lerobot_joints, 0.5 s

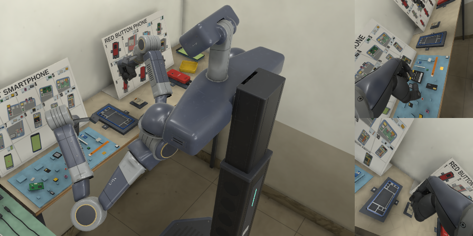R joints -64 71 52 105 -60 -97 -23, 489 -67 189, 0 0 -100, 100 0 0, 0, tips 21 45 81, 17 48 124, 6 44 74, -10 40 66, -22 39 60. L joints 72 61 -57 110 83 -92 -19, 428 266 135, 1 -2 -100, -71 71 -2, 9, tips 17 -30 107, 18 -63 108, 6 -43 74, -10 -40 66, -22 -39 60. Torso joints 537. Base. Camera -434 849 1078, 45 -62 -64, -79 -61 4
{"right_j1.pos": -63.9, "right_j2.pos": 71.4, "right_j3.pos": 52.0, "right_j4.pos": 105.3, "right_j5.pos": -60.4, "right_j6.pos": -97.0, "right_j7.pos": -23.1, "right_grip.pos": 0, "right_thumb_x.pos": 21.2, "right_thumb_y.pos": 44.7, "right_thumb_z.pos": 80.5, "right_index_x.pos": 17.4, "right_index_y.pos": 47.6, "right_index_z.pos": 124.4, "right_middle_x.pos": 6.1, "right_middle_y.pos": 43.7, "right_middle_z.pos": 74.3, "right_ring_x.pos": -10.2, "right_ring_y.pos": 40.1, "right_ring_z.pos": 65.8, "right_little_x.pos": -21.9, "right_little_y.pos": 38.7, "right_little_z.pos": 59.8, "left_j1.pos": 72.3, "left_j2.pos": 61.0, "left_j3.pos": -57.2, "left_j4.pos": 109.6, "left_j5.pos": 82.6, "left_j6.pos": -91.6, "left_j7.pos": -18.6, "left_grip.pos": 9, "left_thumb_x.pos": 17.4, "left_thumb_y.pos": -29.5, "left_thumb_z.pos": 106.6, "left_index_x.pos": 18.0, "left_index_y.pos": -63.0, "left_index_z.pos": 107.8, "left_middle_x.pos": 6.2, "left_middle_y.pos": -43.5, "left_middle_z.pos": 74.1, "left_ring_x.pos": -10.2, "left_ring_y.pos": -40.1, "left_ring_z.pos": 65.9, "left_little_x.pos": -21.7, "left_little_y.pos": -39.0, "left_little_z.pos": 59.9, "t1.pos": 537.1, "forward.pos": 0.0, "left.pos": 0.0, "turn_left.pos": 0.0}

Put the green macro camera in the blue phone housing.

{"right_j1.pos": -63.9, "right_j2.pos": 71.5, "right_j3.pos": 52.0, "right_j4.pos": 105.3, "right_j5.pos": -60.5, "right_j6.pos": -97.0, "right_j7.pos": -23.1, "right_grip.pos": 0, "right_thumb_x.pos": 21.2, "right_thumb_y.pos": 44.6, "right_thumb_z.pos": 80.5, "right_index_x.pos": 17.4, "right_index_y.pos": 47.6, "right_index_z.pos": 124.9, "right_middle_x.pos": 6.0, "right_middle_y.pos": 43.6, "right_middle_z.pos": 74.2, "right_ring_x.pos": -10.2, "right_ring_y.pos": 40.2, "right_ring_z.pos": 65.7, "right_little_x.pos": -21.8, "right_little_y.pos": 38.7, "right_little_z.pos": 59.7, "left_j1.pos": 61.1, "left_j2.pos": 62.1, "left_j3.pos": -57.9, "left_j4.pos": 99.6, "left_j5.pos": 88.4, "left_j6.pos": -91.5, "left_j7.pos": -35.3, "left_grip.pos": 0, "left_thumb_x.pos": 18.3, "left_thumb_y.pos": -37.6, "left_thumb_z.pos": 103.1, "left_index_x.pos": 19.6, "left_index_y.pos": -53.1, "left_index_z.pos": 103.8, "left_middle_x.pos": 6.2, "left_middle_y.pos": -43.4, "left_middle_z.pos": 71.6, "left_ring_x.pos": -9.9, "left_ring_y.pos": -41.0, "left_ring_z.pos": 63.5, "left_little_x.pos": -21.2, "left_little_y.pos": -39.1, "left_little_z.pos": 57.4, "t1.pos": 537.1, "forward.pos": 0.1, "left.pos": 0.0, "turn_left.pos": 0.0}
